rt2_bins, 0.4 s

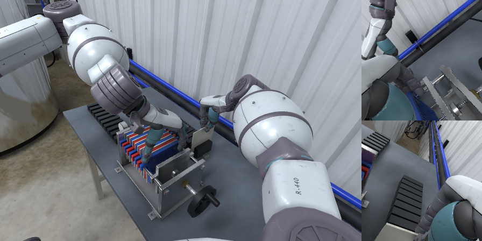R 830 -80 139, 1 9 -100, 21 97 9, 0, tips 21 46 154, 25 67 156, 9 54 93. L 605 -112 169, 1 0 -100, -99 14 -1, 106, tips 22 10 153, 30 -108 155, 6 -125 154. Base. Camera 323 -443 605, 57 57 -59, 74 -66 9

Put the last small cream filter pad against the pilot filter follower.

0 128 128 135 128 128 128 255 129 133 124 129 119 124 128 128 124 128 128 124 128 128 128 30 129 136 126 128 128 128 127 117 128 128 128 128
